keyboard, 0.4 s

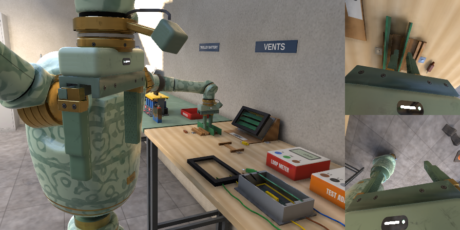R -74 119 315, 0 100 0, -30 0 -95, 110. L 199 403 1435, 0 100 1, -93 0 -37, 22. Base. Camera 443, 0 23 97, 100 -2 0

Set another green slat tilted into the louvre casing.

L> f1 x22
